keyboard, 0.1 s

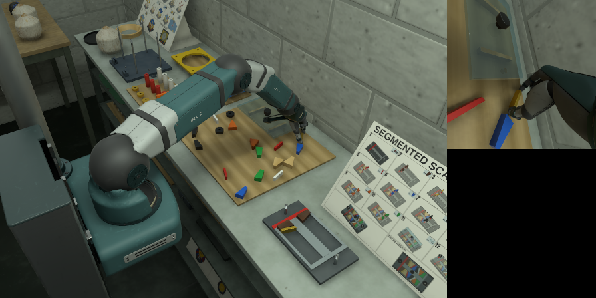R 269 911 1129, 28 96 -10, 33 0 94, 29, tips 15 16 125, 15 78 126, 6 44 74. Base. Camera 939, -1 65 76, 100 2 0

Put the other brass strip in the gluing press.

> x6 thumb 0 1 0 index 0 -3 0
